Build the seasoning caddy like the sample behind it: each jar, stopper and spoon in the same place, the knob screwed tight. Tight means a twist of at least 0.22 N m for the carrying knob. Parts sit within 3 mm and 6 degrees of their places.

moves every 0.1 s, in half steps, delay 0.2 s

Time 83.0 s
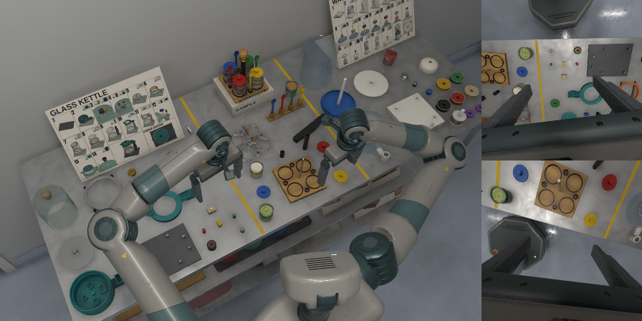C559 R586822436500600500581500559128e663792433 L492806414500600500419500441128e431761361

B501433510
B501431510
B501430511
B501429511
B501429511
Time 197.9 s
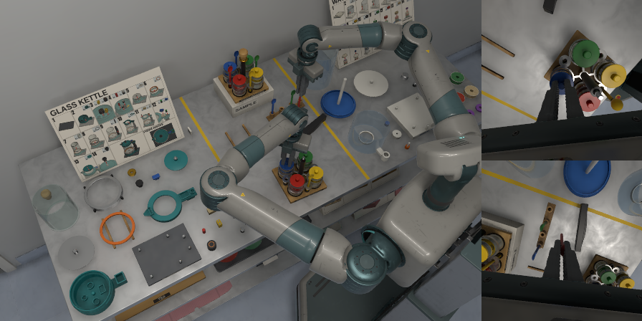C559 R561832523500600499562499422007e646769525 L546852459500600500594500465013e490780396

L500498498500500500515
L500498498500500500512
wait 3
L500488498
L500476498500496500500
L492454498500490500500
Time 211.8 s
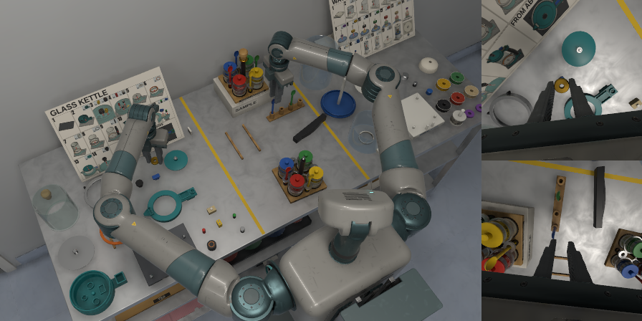C559 R537837525500600499548499412024e612773483 L437851462499600500599501487031e421782378

L642500490500504498500
L640502490
L634504492e535500545
L616502491500502498500
L594502491
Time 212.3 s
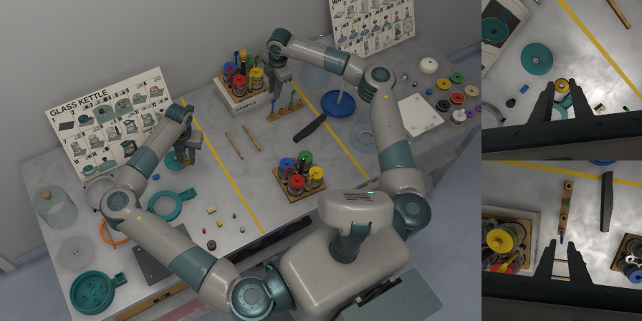C559 R537838526500600500548500412024e611773483 L462851460500600500599500485031e426782384

L560500494500502498500
hold
L510498498
hold
hold
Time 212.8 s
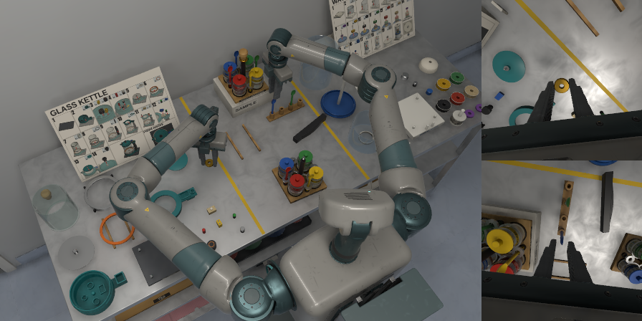C559 R537838526500600500548500412024e611773483 L477852459500600500599500484031e430782389

hold
hold
R500496498 L498498498
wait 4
R500512496
R500528496
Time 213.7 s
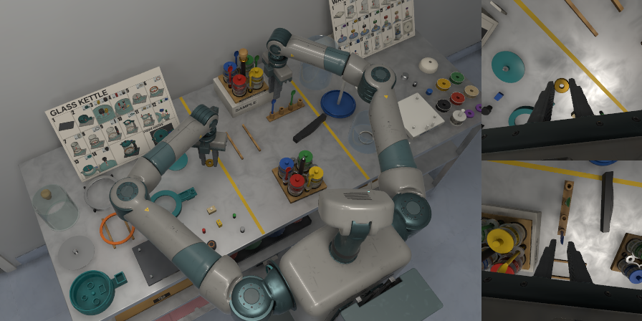C559 R537838526500600500548500412024e611773483 L477852459501600500599499484031e430782389

R500548496
R500558498
R500562498
R500558496500500500500
R500544496
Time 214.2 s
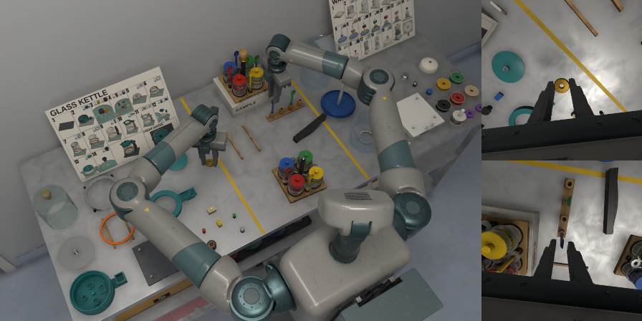C559 R536847526500600500548500412024e611778483 L477852460501600500599499484031e430782389

R500526498
hold
hold
hold
R500498498500500500477
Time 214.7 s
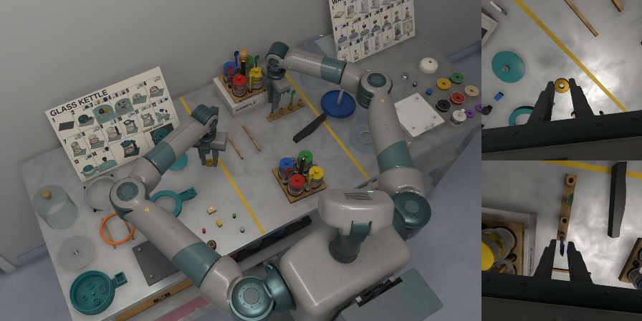C559 R536853526500600500548500412024e611781483 L477852459501600500599499484031e430782389

hold
hold
hold
R502486496
R502468496
R502446496
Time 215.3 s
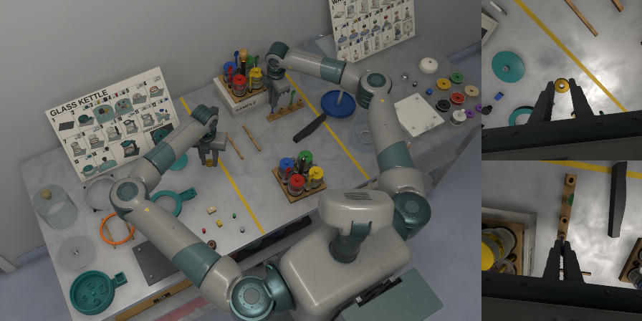C559 R536853526500600500548500412007e611781483 L477852459501600500599499484031e430782389

R502430492
R507428472
R516432439500502500500
R527442405
R535446383500504500500
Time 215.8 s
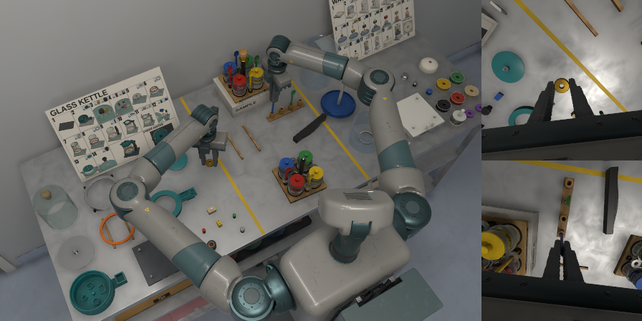C559 R537842524500600500548500412007e614775483 L477852460501600500599499484031e430782389

R538452369498504498500e564474494
R540458363498506498500e560472492
R540470359e552480492
R540482357496504500500e548488493
R540504361496504500500e544496493
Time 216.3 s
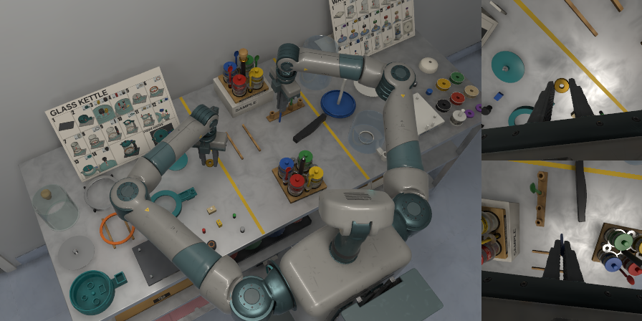C559 R544831497500600502545502411007e629769482 L477852459501600500599499484031e430782389

R538526367496504500500e532508495
R533542383498504498500
R527548407498504498500
R518538435
R509522464
